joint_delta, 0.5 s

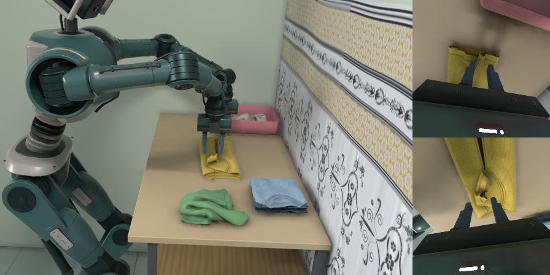R joints 102 4 -118 80 -73 66 -18, 473 16 66, 0 0 -100, 100 -4 0, 43. L joints 90 43 -104 84 91 -76 -51, 525 254 51, 0 0 -100, 100 -1 0, 27. Torso joints 341. Base. Camera 337 -1340 646, 8 93 -37, 100 -6 6

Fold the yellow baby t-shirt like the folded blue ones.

R485497492494488487503500 L486497498493493512498500 B500500500
